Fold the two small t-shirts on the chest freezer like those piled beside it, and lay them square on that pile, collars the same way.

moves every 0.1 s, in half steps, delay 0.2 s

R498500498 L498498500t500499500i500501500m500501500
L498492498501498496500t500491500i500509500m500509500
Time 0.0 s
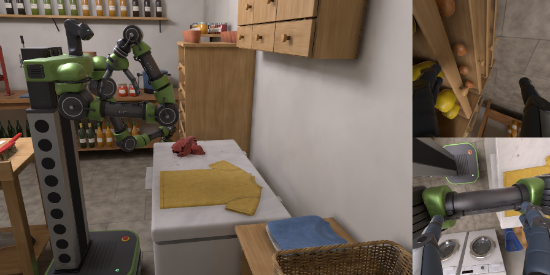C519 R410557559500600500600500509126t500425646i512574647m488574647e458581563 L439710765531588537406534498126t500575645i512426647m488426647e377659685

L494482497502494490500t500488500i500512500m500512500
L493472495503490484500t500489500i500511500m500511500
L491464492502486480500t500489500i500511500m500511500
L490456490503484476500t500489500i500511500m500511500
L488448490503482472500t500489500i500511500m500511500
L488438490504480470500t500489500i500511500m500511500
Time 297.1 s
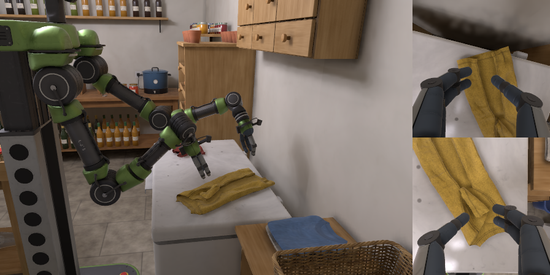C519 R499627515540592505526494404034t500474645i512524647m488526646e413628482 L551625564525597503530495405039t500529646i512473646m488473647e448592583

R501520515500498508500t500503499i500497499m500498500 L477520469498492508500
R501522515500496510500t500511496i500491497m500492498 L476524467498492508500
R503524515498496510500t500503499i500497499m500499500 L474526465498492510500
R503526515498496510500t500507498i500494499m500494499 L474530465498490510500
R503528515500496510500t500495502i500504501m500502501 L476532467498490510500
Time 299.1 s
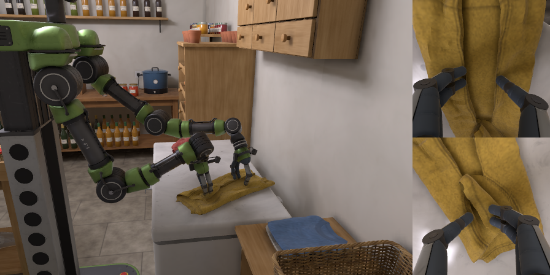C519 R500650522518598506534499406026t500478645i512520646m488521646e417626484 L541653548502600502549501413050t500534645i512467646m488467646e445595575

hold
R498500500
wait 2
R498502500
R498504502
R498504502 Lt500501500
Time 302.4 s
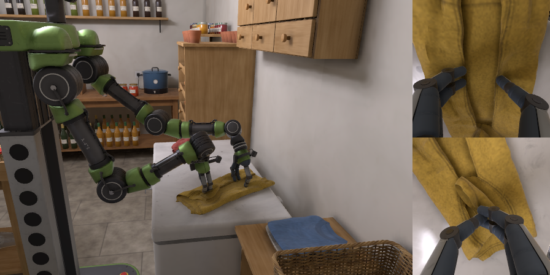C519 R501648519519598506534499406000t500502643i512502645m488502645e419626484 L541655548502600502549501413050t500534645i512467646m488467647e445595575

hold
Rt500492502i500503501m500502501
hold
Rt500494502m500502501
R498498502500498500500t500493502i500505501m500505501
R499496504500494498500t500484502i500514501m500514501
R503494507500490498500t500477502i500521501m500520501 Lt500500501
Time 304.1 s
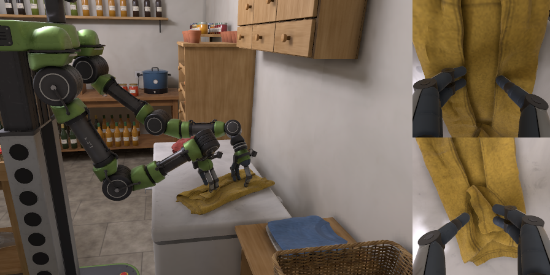C519 R505646523522597511550499413038t500472645i512527647m488527647e423624485 L541655548502600502549501413050t500534645i512467646m488467647e445595575

R510504512 L496498501
R503508505
R500512502
R498516500
R498518500 Lm500500501
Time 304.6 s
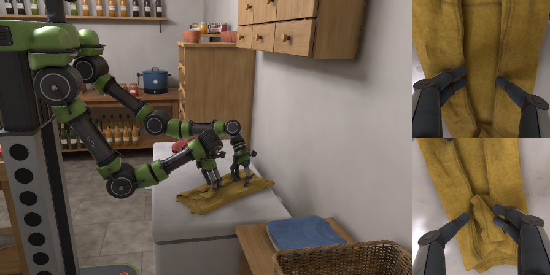C519 R508647526521597511550499413038t500472645i512527647m488527647e426623486 L541655548502600502549501413050t500534645i512467646m488467646e445595575

R498518500 Lt500500501
R498518502
R498512502
R498508502
hold
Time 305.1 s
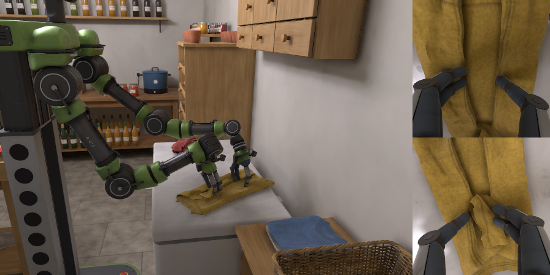C519 R508651526522597511550499413038t500472645i512527647m488527647e424624486 L541655548502600502550501413050t500534646i512467646m488467647e445595575

R498500500
hold
Lt500500499
Rt500505500i500495500m500494500 Lm500499500
R501498496
R501498494t500505500i500495500
R503498493t500505500i500495500m500494500
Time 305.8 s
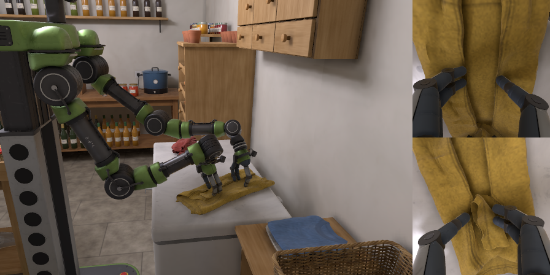C519 R508652526522597511550499413034t500474646i512525647m488525647e424624486 L541655548502600502550501413050t500534645i512467646m488467647e445595575

R503498493t500505500i500495500m500494500
R503498493t500505500i500495500m500494500
R502498492t500505500i500495500m500494500 Lt500500501
R501498494t500505500i500495500m500494500
R501498494t500505500i500495500m500494500
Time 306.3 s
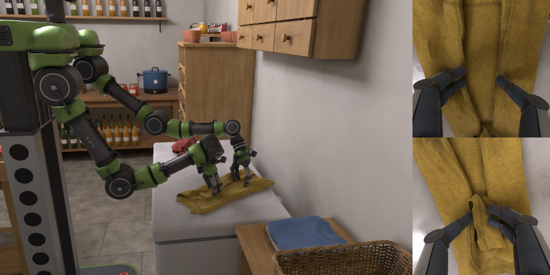C519 R509652524522597511550499413019t500481646i512518647m488517647e425623485 L541655548502600502549501413050t500534645i512467646m488467647e445595575

R501498496t500505500i500495500m500494500
Rt500505500i500495500m500494500
R500496498t500506500i500495500m500494500
Rt500506500i500495500m500493499
Rt500506500i500495500m500493499
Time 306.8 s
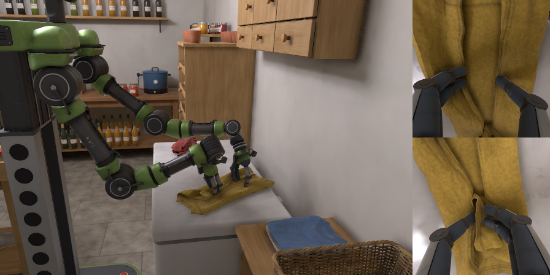C519 R510652523522597511550499413005t500488646i512511647m488509647e425623485 L541655548502600502550501413050t500534646i512467646m488467647e445595575

Rt500506500i500495500m500494500
Rt500507499i500494500m500495499 Lt500500499
R498498502t500503499i500494500
Rt500511495i500493497m500490496
R498496502t500522488i500486492m500481491
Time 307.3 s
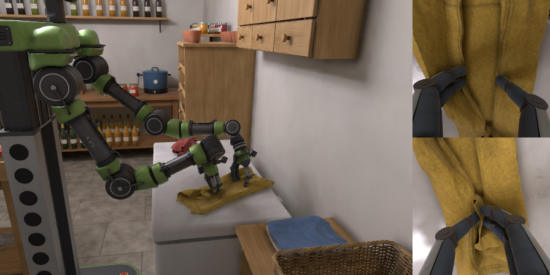C519 R510652523522597511550499413000t500492647i512506648m488506649e425623485 L541655548502600502550501413050t500534645i512467646m488467647e445595575

R498494500t500531481i500479487m500474486
R498490498t500531480i500478487m500473485
R501488496 Lt500500501
R501486496m500474485
R501486496
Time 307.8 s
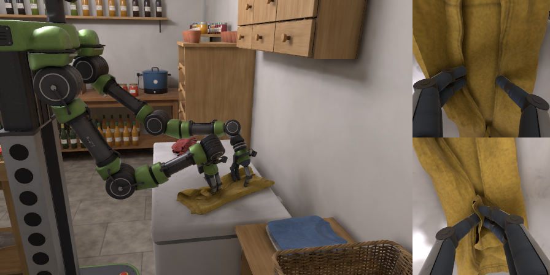C519 R510651523522597511550499413000t500493646i512504647m488504648e426623485 L541655548502600502550501413050t500534645i512467646m488467647e445595575

R498488498
R498492498
hold
hold
hold
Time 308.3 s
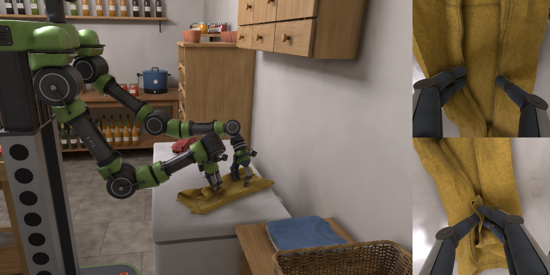C519 R510649522522597511550499413000t500494646i512504647m488504648e426623485 L541655548502600502550501413050t500534646i512467646m488467647e445595575

R495498503502500500500
R493496507504500503500
R490496510506500503500
R488496512506500503500
R485496515507500503500
R482496517507500503500 Lt500500499
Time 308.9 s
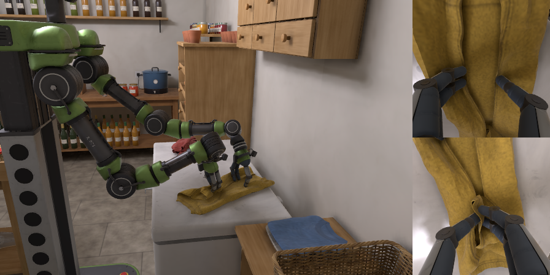C519 R509648523521597513550501413000t500494646i512504647m488504648e426623485 L541655548502600502550501413050t500534646i512467646m488467647e445595575

R482496517509500504500
R482496517509500504500
R485496515509500504500
R485496513507500503500
R487496514507500503500
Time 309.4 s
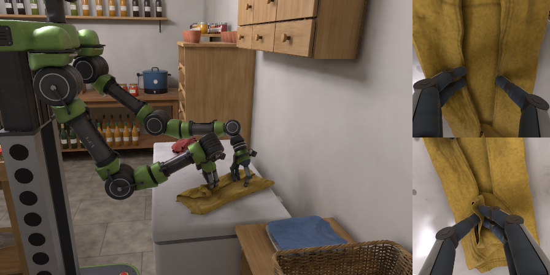C519 R506648526518597519550508414000t500494646i512504647m488504648e425624485 L541655548502600502549501413050t500534645i512467646m488467647e445595575

R488496512506500503500 Lt500501501
hold
hold
hold
hold
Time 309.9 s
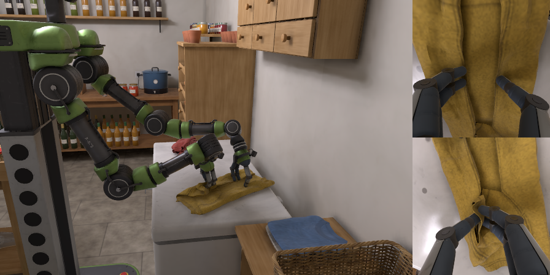C519 R504647529516596523550512414000t500494646i512504647m488504648e424624485 L541655548502600502550501413050t500534646i512467646m488467647e445595575

R498500500507500503500
R498502500515500507500
R498502498522500512500
R498502498528500513500
R498504498532500516500
R498504498533500517500
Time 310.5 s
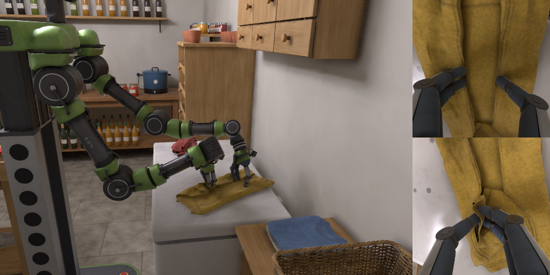C519 R504648529511594531549522416000t500494646i512504647m488504648e424624483 L541655548502600502550501413050t500534646i512467646m488467647e445595575

R498504500530500514500
R498504500524500513500 Lt500499500
R500502500517500507500
hold
R498498502
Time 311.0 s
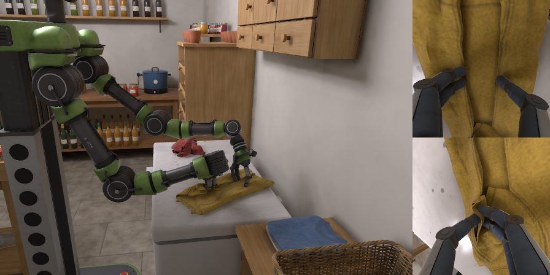C519 R504649529502587550546544422000t500494646i512504647m488504648e426623480 L541655548502600502550501413050t500534646i512467646m488467647e445595575

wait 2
Lt500501500
Rt500529482i500479488
Rt500518489i500489493m500485491
Rt500497497i500508498m500507498
Rt500483500i500518500m500516499
Rt500479500i500518500m500522499
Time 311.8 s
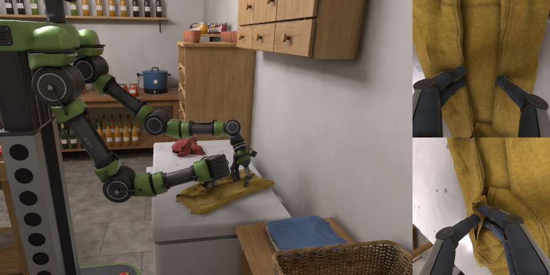C519 R504649529501585552545546424000t500494646i512504646m488505648e426623480 L541655548502600502550501413050t500534646i512467646m488467647e445595575

Rt500480501i500519501m500519500
Rt500491500i500510501m500510500
hold
hold
hold
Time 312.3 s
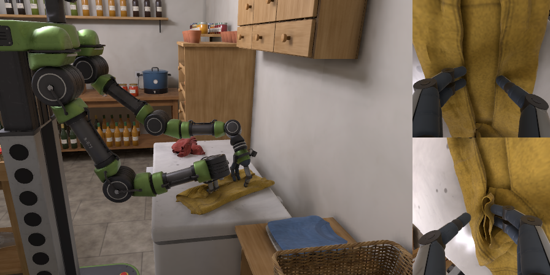C519 R504649529501585552545546424036t500473645i512525646m488526646e426623480 L541655548502600502550501413050t500534646i512467646m488467647e445595575

hold
Lt500500499
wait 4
Lt500500501m500500499
R500496500
R500494500
R500494498 Lm500500501
R500494498 Lm500500501
hold
hold
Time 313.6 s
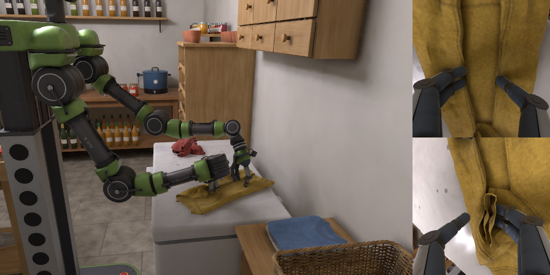C519 R504648529501585552545546424037t500473645i512526647m488526646e426623480 L541655548502600502549501413050t500534646i512467646m488467646e445595575

hold
R498498498t500503500i500495500m500496500
R501500496t500504500m500495500
R501502494t500504500i500495500
R503502494t500504500i500495500m500495500
R502500492t500504500i500495500m500495500
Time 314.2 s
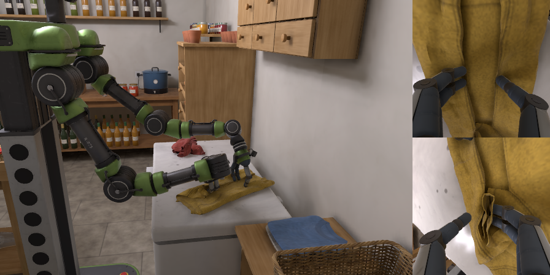C519 R504648528501585552545546424030t500475645i512523647m488523646e426623480 L541655548502600502549501413050t500534646i512467646m488467647e445595575

R501498494t500504500i500495500m500495500
R501498494t500504500i500495500m500495500
R501498494t500504500i500495500m500495500
Rt500504500i500494500m500495500
R500498498t500504500i500494500m500495500
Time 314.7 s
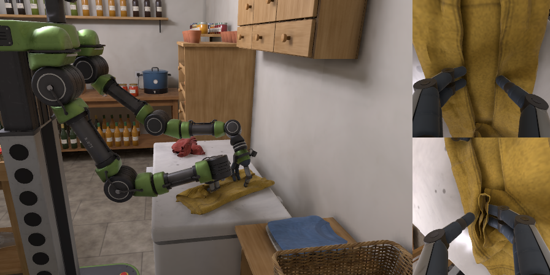C519 R505648527501585552545546424017t500482645i512515647m488515647e427623479 L541655548502600502549501413050t500534646i512467646m488467647e445595575

Rt500504500i500494500m500495500
Rt500504500i500494499m500495500
Rt500504501i500494500m500495500
Rt500504500i500495500m500495500
Rt500505500i500495500m500495500
